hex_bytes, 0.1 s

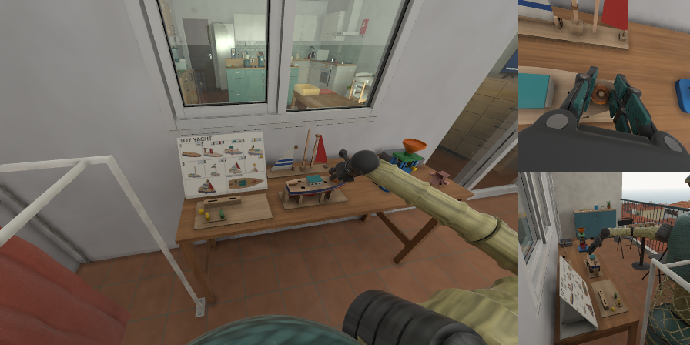R 366 500 646, 2 74 67, 100 0 -4, 30. Camera 620, 0 60 80, 100 0 0

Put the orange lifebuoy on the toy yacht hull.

80080080080080080098C
